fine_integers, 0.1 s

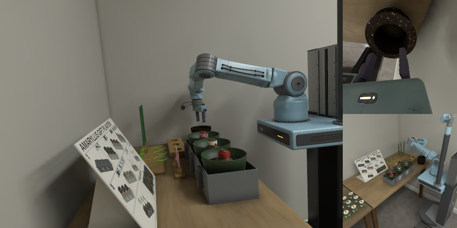R 454 -313 147, 0 0 -100, 36 -93 0, 55. Base. Camera 684 1058 369, -5 -99 -12, -99 6 -9
45392,-31267,14702,-30859,-5782,51,5510,0,0,0

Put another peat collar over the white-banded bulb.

45521,-31418,13702,-30863,-5779,50,5510,1,18,0
